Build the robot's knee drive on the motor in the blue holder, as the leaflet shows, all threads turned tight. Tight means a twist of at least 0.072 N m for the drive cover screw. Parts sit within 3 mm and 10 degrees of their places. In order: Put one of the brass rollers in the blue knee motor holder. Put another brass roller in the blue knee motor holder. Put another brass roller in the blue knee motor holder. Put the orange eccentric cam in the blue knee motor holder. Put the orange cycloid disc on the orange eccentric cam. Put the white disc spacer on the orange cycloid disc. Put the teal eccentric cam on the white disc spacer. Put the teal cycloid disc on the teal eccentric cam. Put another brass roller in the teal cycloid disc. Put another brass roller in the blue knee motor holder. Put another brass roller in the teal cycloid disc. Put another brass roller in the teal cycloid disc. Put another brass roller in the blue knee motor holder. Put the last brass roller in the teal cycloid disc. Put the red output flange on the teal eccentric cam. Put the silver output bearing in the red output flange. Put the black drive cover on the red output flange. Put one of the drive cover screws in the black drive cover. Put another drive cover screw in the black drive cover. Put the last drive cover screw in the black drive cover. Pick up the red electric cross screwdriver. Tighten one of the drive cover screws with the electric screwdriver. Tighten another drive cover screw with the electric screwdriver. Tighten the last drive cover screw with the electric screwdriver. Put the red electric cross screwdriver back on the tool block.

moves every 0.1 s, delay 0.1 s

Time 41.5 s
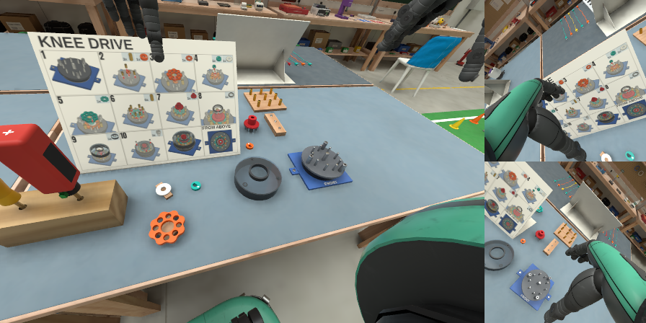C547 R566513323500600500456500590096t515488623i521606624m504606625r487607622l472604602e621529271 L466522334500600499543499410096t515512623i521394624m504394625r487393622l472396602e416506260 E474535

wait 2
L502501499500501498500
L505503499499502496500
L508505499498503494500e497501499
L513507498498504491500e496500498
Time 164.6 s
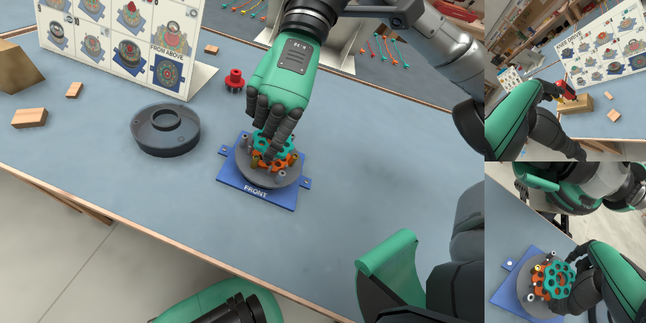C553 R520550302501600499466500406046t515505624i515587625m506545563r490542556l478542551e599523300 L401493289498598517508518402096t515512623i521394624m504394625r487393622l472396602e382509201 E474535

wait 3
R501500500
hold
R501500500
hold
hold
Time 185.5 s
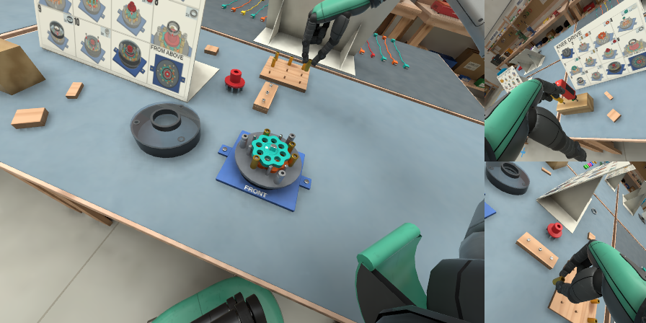C553 R546542360502600501401502514001t515535624i516556626m507545564r490542557l478541551e608523292 L401493289498598517508517402096t515512623i521394624m504394625r487393622l472396602e382509201 E474535

R477500440499468500500
R477500440499468500500
R477501440499469499500
R477501440499469499500
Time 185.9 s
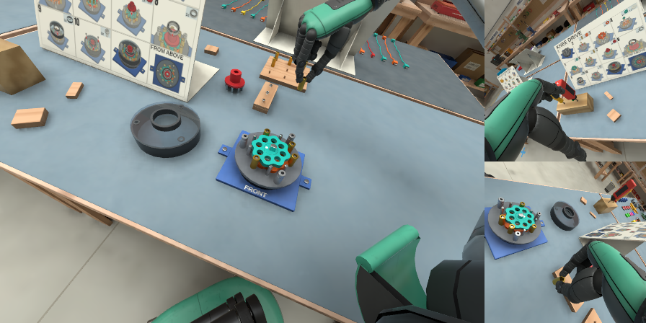C553 R536542335502600503405503468001t515535624i516556626m507545564r490542557l478541551e610523289 L401493289498598517508517402096t515512623i521394624m504394625r487393622l472396602e382509201 E474535

R478502444499471500500
R481503451499474500500e496497506
R487506467499482500500e497497504
R493508483499491500500
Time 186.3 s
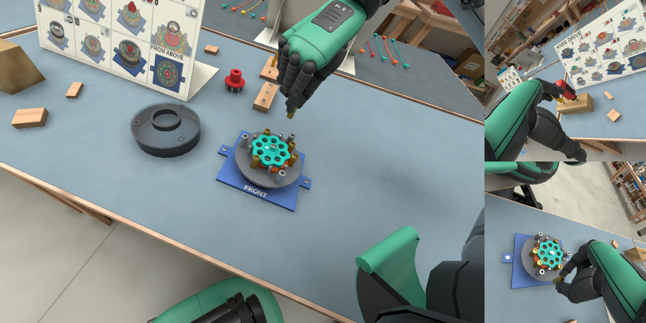C553 R527543311502600504427505432001t515535624i516556626m507545564r490542557l478541551e609522291 L401492289498598517508517402096t515512623i521394624m504394625r487393622l472396602e382509201 E474535

R497506493
hold
hold
R500500500
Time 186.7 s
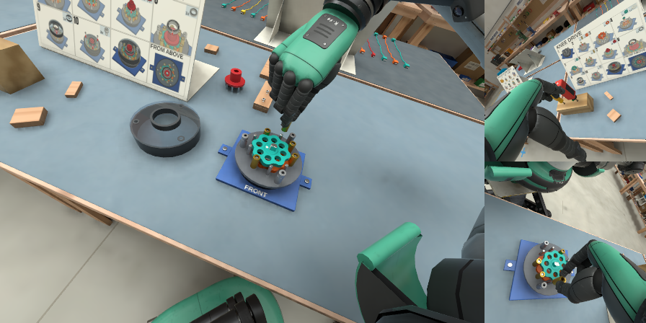C553 R526545309502600504428504430001t515535624i516556626m507545564r490542557l478541551e609522291 L401492289498598517508518402096t515512623i521394624m504394625r487393622l472396602e382509201 E474535

hold
R500503500498500501500
R500505500497500502500
R500505500
R500503500499500500500
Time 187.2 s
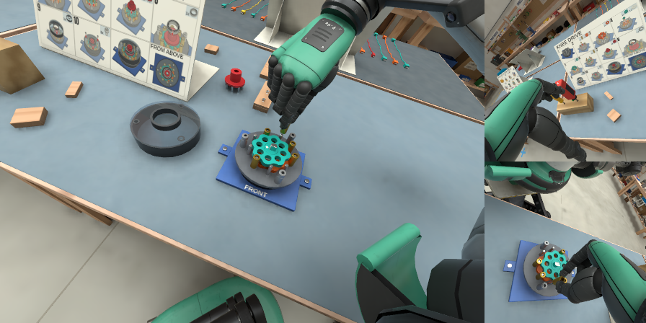C553 R526546309500600501428501430001t515535624i516556626m507545564r490542557l478541551e610523290 L401492289498598517508518402096t515512623i521394624m504394625r487393622l472396602e382509201 E474535

R500503500
R500504500t502509497r499501499
R501503500
R501502500
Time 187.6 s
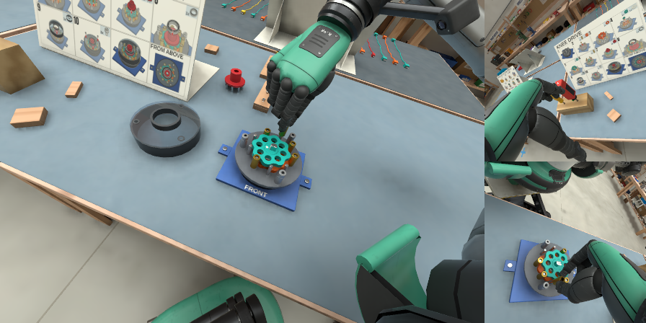C553 R526548310501600500428501430001t515535624i516556626m507545564r490542557l478541551e610523290 L401492289498598517508518402096t515512623i521394624m504394625r487393622l472396602e382509201 E474535

R501502500
R500503500
hold
hold
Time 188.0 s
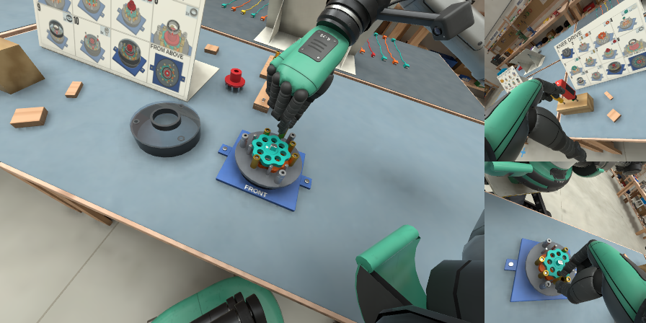C553 R527549310500600500428500430001t516535624i516556626m507545564r490542556l478541551e610524290 L401492289498598517508518402096t515512623i521394624m504394625r487393622l472396602e382509201 E474535

hold
hold
R501501500501500501500
R501506499
R500510499501500501500t501507498i501493498
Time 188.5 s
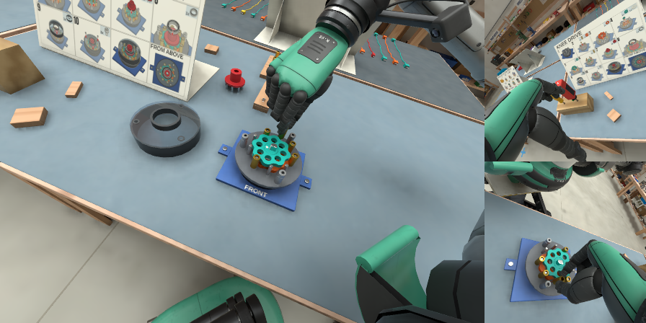C553 R527551310500600501428500430001t516535624i516556626m507545564r490542556l478541551e611524289 L401492289498598517508518402096t515512623i521394624m504394625r487393622l472396602e382509201 E474535

R500507499t500502499i500498499
Rt500499500i500501500
Rt500499500
R500500500t500498500i500502500
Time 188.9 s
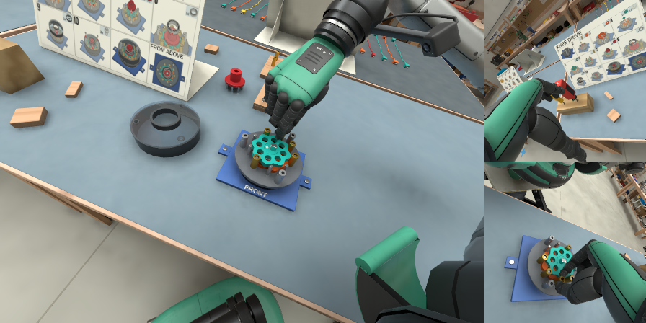C553 R527552309499600502428500430003t515533624i516558626m507545564r490542556l478541551e611524288 L401492289498598517508518402096t515512623i521394624m504394625r487393622l472396602e382509201 E474535

Rt500498500i499503500
Rt500497500i499504500
Rt500498500i499505500m500500502r500499502l500499502
Rt500499500i500503500m500498504r500499504l501497503
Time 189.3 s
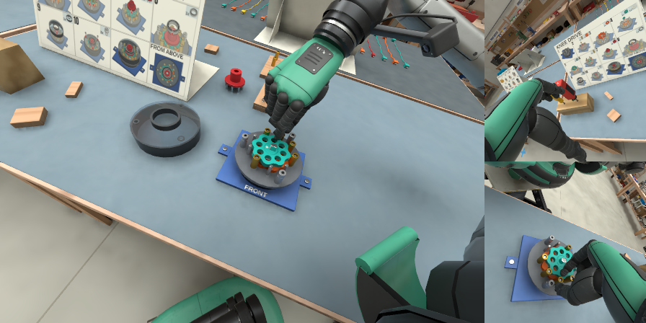C553 R527553309499600502428500430007t515531624i515561626m507545564r490542556l478541551e611524288 L401492289498598517508518402096t515512623i521394624m504394625r487393622l472396602e382509201 E474535

Rm500499503l501499505
Rt500501500m500499506r500499506l500499503
Rl500500502
Rm500500505r500499505l500500502
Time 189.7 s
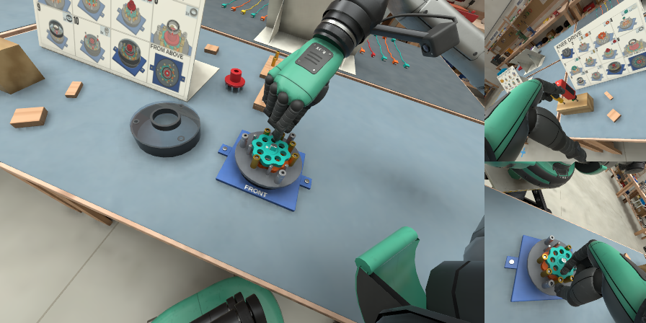C553 R527553309499600502428500430007t515531624i516563626m507543569r490541562l478539556e611524288 L401492289498598517508518402096t515512623i521394624m504394625r487393622l472396602e382509201 E474535

Rr500500502
Rm499500502r500500502l501500502
R500498500m499500502
R500493500l501500502
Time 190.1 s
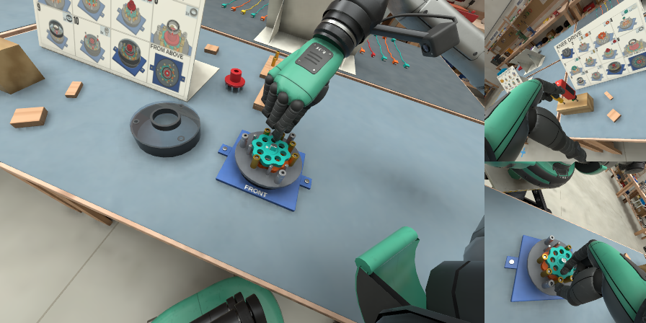C553 R527552309499600502428500430007t515531624i516563626m506543573r490540566l479539558e611524288 L401492289498598517508518402096t515512623i521394624m504394625r487393622l472396602e382509201 E474535

R501488503500501500500t500497500i500502500
R502488520500510500500l500500501
R504492539500521500500i499502500
R505496553500529500500
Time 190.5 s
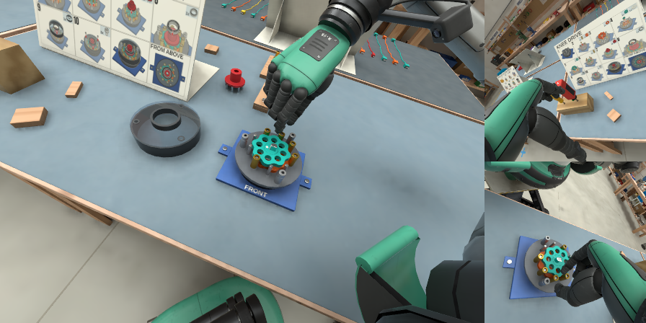C553 R527548318499600501419500442010t515528624i516565626m506543574r490540566l479539559e610524290 L401492289498598518508518402096t515512623i521394624m504394625r487393622l472396602e382509201 E474535

R506497560500532500500
R506498563500534500500
R506499564500534500500e493497508
R506500564501534500500e490493511
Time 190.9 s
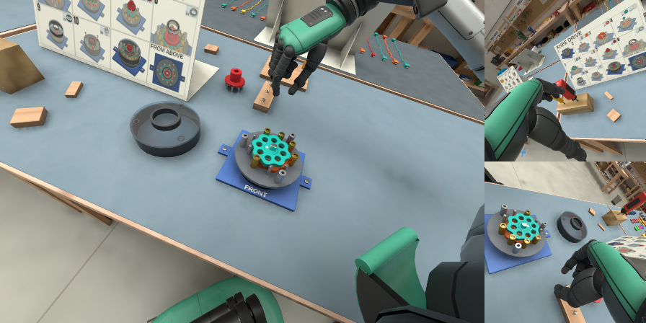C553 R530547341500600500402500481011t515528624i515565626m506543574r490540566l478539559e607523293 L401492289498598517508518402096t515512623i521394624m504394625r487393622l472396602e382509201 E474535

R507499564501534500500
R507500564501535500500
R506500564501535500500
R506501564501534500500
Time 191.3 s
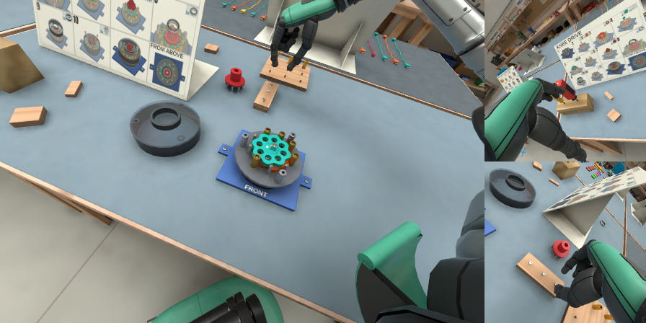C553 R533547373500600499407500538011t515528624i515565626m506543574r490540566l478539559e600521299 L401492289498598517508518402096t515512623i521394624m504394625r487393622l472396602e382509201 E474535

R506503563501534500500
R506507559501532499500
R505510551501528499500
R503512534502519500500e482497510
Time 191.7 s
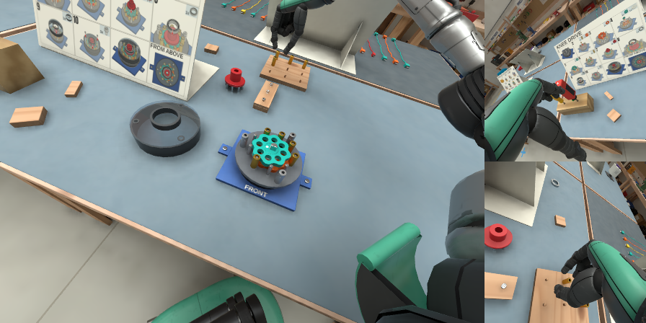C553 R535549395500600498430501572011t515528624i515565626m506543574r490540566l478539559e587520308 L401492289498598517508518402096t515512623i521394624m504394625r487393622l472396602e382509201 E474535

R501513518502510500500
R501508507
hold
hold
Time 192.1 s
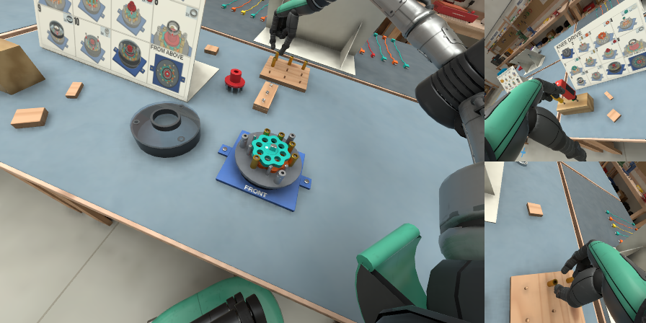C553 R536554403499600499441500580011t515528624i515565626m506543574r490540566l478539559e585520309 L401492289498598517508518402096t515512623i521394624m504394625r487393622l472396602e382509201 E474535

hold
R500502499
R501506499
R501513499
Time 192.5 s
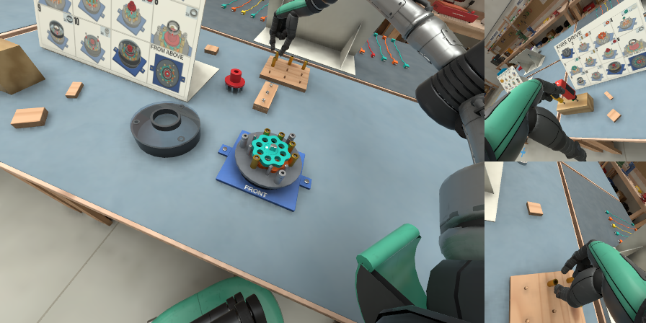C553 R536556402500600500440500580011t515528624i515565626m506543574r490540566l478539559e586521309 L401493289498598517508518402096t515512623i521394624m504394625r487393622l472396602e382509201 E474535

R500516499
R500511500
hold
hold
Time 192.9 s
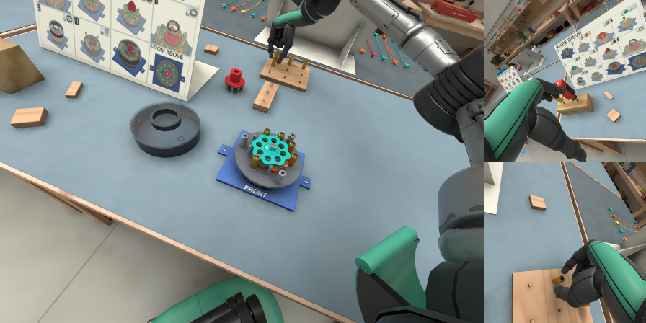C553 R536560402500600500440500580011t515528624i515565626m506543574r490540566l478539559e587522309 L401492289498598517508518402096t515512623i521394624m504394625r487393622l472396602e382509201 E474535

Rt500503500i500496500
Rt500506500i501494500
Ri501493500
Rt500505500i501493500
Rt500504500i501494500
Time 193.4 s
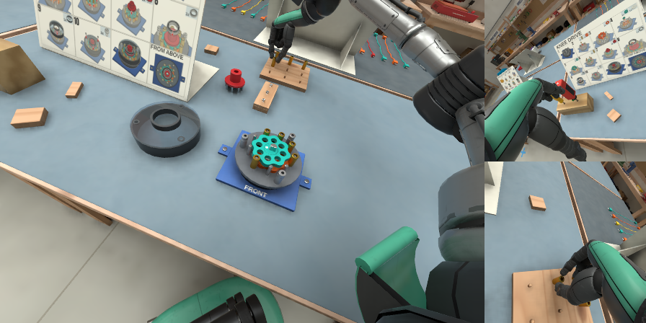C553 R536560402500600500440500580002t515533624i516558626m506543574r490540566l478539559e586522309 L401492289498598517508518402096t515512623i521394624m504394625r487393622l472396602e382509201 E474535

Rt500501500i500497499
Rt501505498i501494497m500500499r500500498l500500499
Rt501508497i501492496m501500497r500500497l501500497
Ri501493497
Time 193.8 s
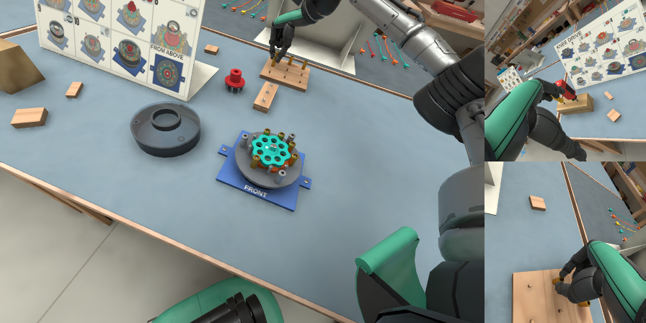C553 R536560402500600500440500580001t515534624i516556625m506543574r490540565l478539559e587522309 L401493289498598517508518402096t515512623i521394624m504394625r487393622l472396602e382509201 E474535

Rt500509498i501492498m500500497r500500497l501501497
Rm500500497r500500497l501501497
Rm500500497
Rm500500497r500500497l500500498
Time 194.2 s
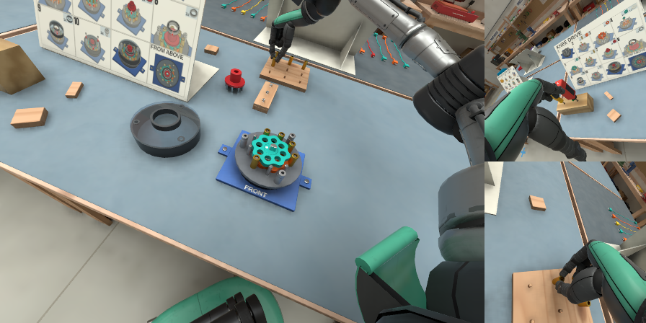C553 R536560402500600500440500580000t515535624i516556626m506544570r490540562l479540555e586522309 L401492289498598517508518402096t515512623i521394624m504394625r487393622l472396602e382509201 E474535

R500498500
R500489499m500500497r500501497l500501498
R499479496500498500500
R496476481500488499500
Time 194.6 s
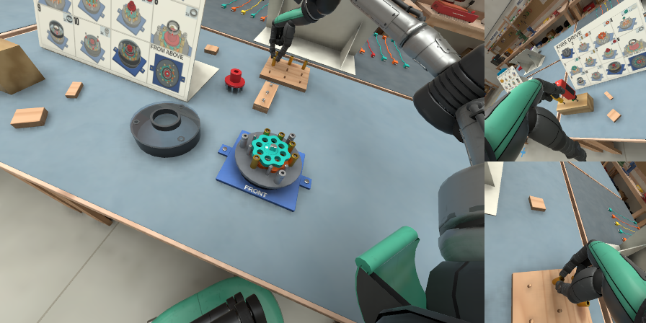C553 R536557402500600500440500580000t515535624i516556626m506544567r490541559l479540553e586521308 L401493289498598517508517402096t515512623i521394624m504394625r487393622l472396602e382509201 E474535

R492478463500476499500m500501498r500501499l500501499
R490478451501468500500
R488477445500465500500e519496487
R488480443500463499500m500500499r500501499
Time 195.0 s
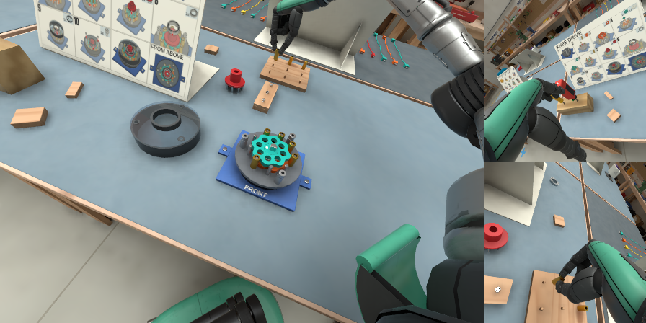C553 R532547386500600501415500553001t515535624i516556626m507545565r490542557l478542552e594520304 L401492289498598517508517402096t515512623i521394624m504394625r487393622l472396602e382509201 E474535

R487485443500462499500
R487492443499462500500
R488497443499463500500
R488500444499463500500
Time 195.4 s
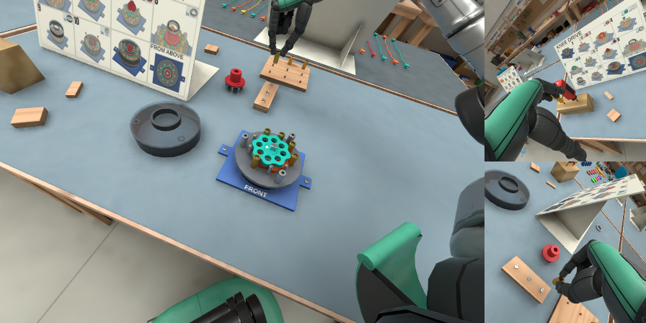C553 R526541358500600503400501494001t515535624i516556626m507545564r490542557l478542551e598521301 L401492289498598517508517402096t515512623i521394624m504394625r487393622l472396602e382509201 E474535

R487500444499462500500
R487500443499462500500e500499500
R487501443500463500500e497497502
R487501443500463500500e495500504
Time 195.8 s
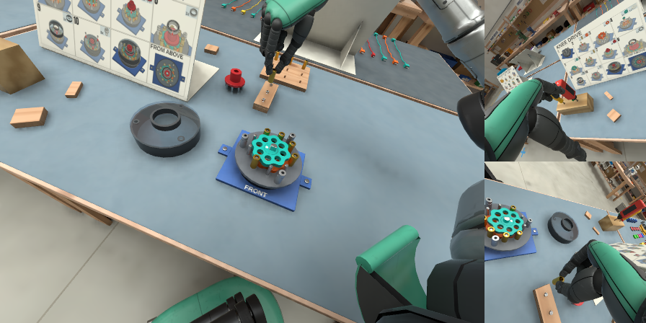C553 R521541337499600504414501448001t515535624i516556626m507545564r490542557l478542551e599521300 L401492289498598517508517402096t515512623i521394624m504394625r487393622l472396602e382509201 E474535

R488502444499463500500e492499506
R488502448499465500500
R489502454499470500500
R493506468499480500500
